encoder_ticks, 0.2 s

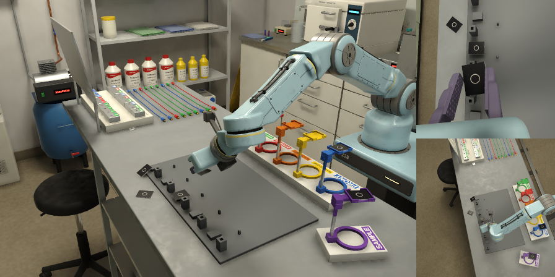R joints -5 58 7 59 -77 86 -96, 744 -27 143, 11 -66 -74, -98 -18 1, 33. Torso joints 580. Base. Camera 1141 680 612, -45 -78 -44, -87 50 -1
1987,2705,2132,2723,1173,3027,960,33,580,0,0,2048

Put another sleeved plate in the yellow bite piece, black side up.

1965,2638,2096,2781,1222,3219,1022,1,579,0,0,2048
